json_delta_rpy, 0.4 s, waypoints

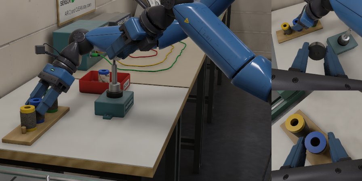R 745 -80 56, 51 48 -71, 69 -72 0, 48. L 517 -56 217, 64 -40 -65, -63 -76 -16, 34. Camera 410 1070 490, 5 -95 -32, -100 -5 0

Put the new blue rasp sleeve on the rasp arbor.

{"right": {"position": {"x": -0.5, "y": -0.1, "z": -0.2}, "grip": 0.30}, "left": {"position": {"x": 0.0, "y": -0.3, "z": 0.9}, "grip": 0.25}}
